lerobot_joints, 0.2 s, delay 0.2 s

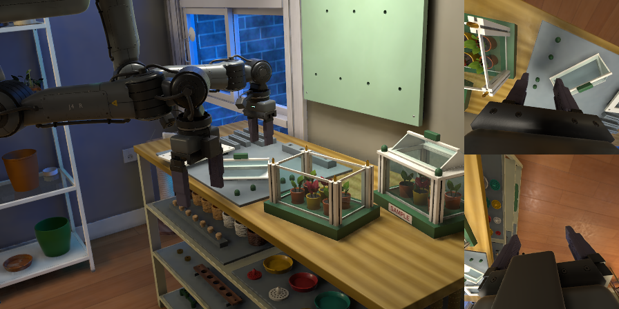R joints 16 -10 -30 79 -2 -98 34, 463 22 254, 0 0 -100, 0 -100 0, 94. L joints -1 -2 54 94 5 -91 17, 256 555 179, 1 0 -100, -97 23 -1, 52. Torso joints 731. Base. Camera 1090 -683 643, -58 75 -32, 81 59 -7
{"right_j1.pos": 16.0, "right_j2.pos": -10.1, "right_j3.pos": -30.3, "right_j4.pos": 79.2, "right_j5.pos": -2.3, "right_j6.pos": -98.0, "right_j7.pos": 34.1, "right_grip.pos": 100, "left_j1.pos": -1.3, "left_j2.pos": -2.4, "left_j3.pos": 54.4, "left_j4.pos": 93.6, "left_j5.pos": 5.5, "left_j6.pos": -90.8, "left_j7.pos": 16.9, "left_grip.pos": 55, "t1.pos": 730.9, "forward.pos": 0.0, "left.pos": 0.0, "turn_left.pos": 0.0}

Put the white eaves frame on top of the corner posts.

{"right_j1.pos": 16.0, "right_j2.pos": -10.1, "right_j3.pos": -30.4, "right_j4.pos": 79.2, "right_j5.pos": -2.3, "right_j6.pos": -98.0, "right_j7.pos": 34.1, "right_grip.pos": 100, "left_j1.pos": -1.6, "left_j2.pos": -5.1, "left_j3.pos": 70.0, "left_j4.pos": 92.7, "left_j5.pos": 0.6, "left_j6.pos": -87.4, "left_j7.pos": 6.2, "left_grip.pos": 55, "t1.pos": 730.9, "forward.pos": 0.1, "left.pos": 0.2, "turn_left.pos": 0.0}
